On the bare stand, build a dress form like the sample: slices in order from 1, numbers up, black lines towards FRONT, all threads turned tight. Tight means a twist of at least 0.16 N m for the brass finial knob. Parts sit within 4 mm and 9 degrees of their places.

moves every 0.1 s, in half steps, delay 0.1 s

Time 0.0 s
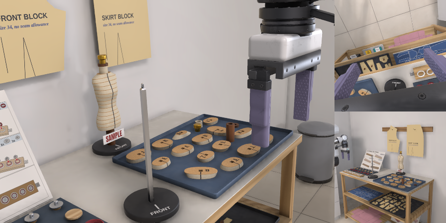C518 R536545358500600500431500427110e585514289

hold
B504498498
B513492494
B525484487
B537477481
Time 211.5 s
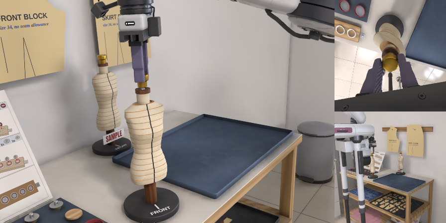C518 R484539424500600500535500594027e554501371

R500502500500612500500e496508500
R500502500500614500500e502490502
R500502500500614500500
R500502500500612500500
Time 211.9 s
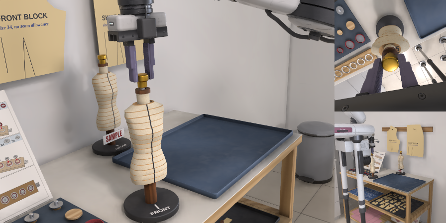C518 R484539424500600500592500539027e554501371

R500502500500612502500e498508498
R500502500500614502500e504490498
R500502500500614502500
R500502500500614500500
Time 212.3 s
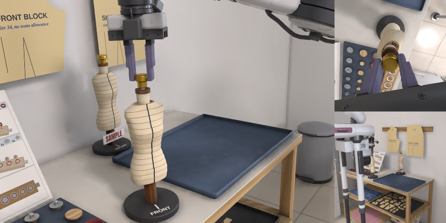C518 R484539424500600500591500459027e554501371

R500502500500612500500e498508500
R500502500500612500500e504486502
R500502500500614500500
R500502500500614502500
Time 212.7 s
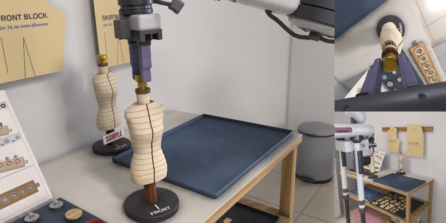C518 R484539424500600500533500406027e554501371

R500502500500614502500
R500502500500606500510
R500502500500568500500
hold
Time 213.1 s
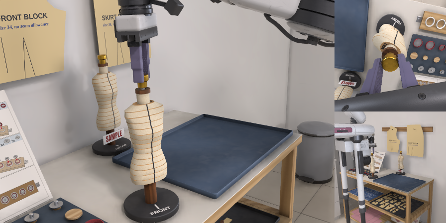C518 R484539424500600500458500409027e553504371

hold
R500498500500492500500
R500500500500454500500
R500500500500412500500
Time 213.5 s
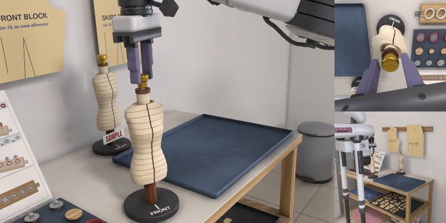C518 R484539424500600500459500409037e553504371

R500500500500390498500
R500498500500386498500
R500500500500384500500
R500500500500384500500
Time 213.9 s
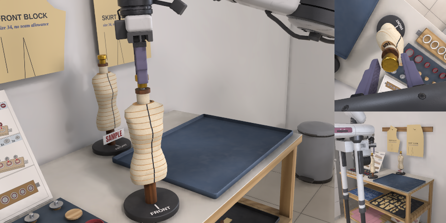C518 R484539424500600500535500406037e554500371

R500500500500386498500e510474502
R500500500500386498500
R500500500500384500500
R500500502500384500500
